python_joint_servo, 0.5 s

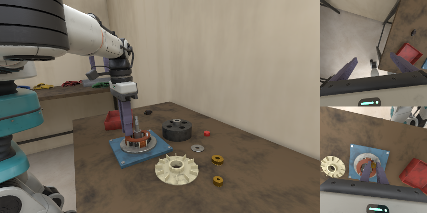R joints 69 98 -73 134 90 -86 -123, 282 -390 61, 0 0 -100, 36 93 0, 20. L joints 125 16 -113 75 125 -88 52, 500 80 240, 0 0 -100, 0 -100 0, 128. Torso joints 343. Base. Camera -35 -801 292, 74 61 -29, 63 -78 -5
right.servo_j([1.209, 1.710, -1.267, 2.341, 1.564, -1.500, -2.138])
right.gripper.move(0.020)
left.servo_j([2.182, 0.274, -1.968, 1.315, 2.188, -1.542, 0.912])
left.gripper.move(0.128)
torso.move(0.343)
base.move(0.000, 0.000, 0.000)

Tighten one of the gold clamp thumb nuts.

right.servo_j([1.171, 1.702, -1.230, 2.340, 1.563, -1.500, -1.968])
right.gripper.move(0.000)
left.servo_j([2.181, 0.274, -1.968, 1.314, 2.188, -1.542, 0.911])
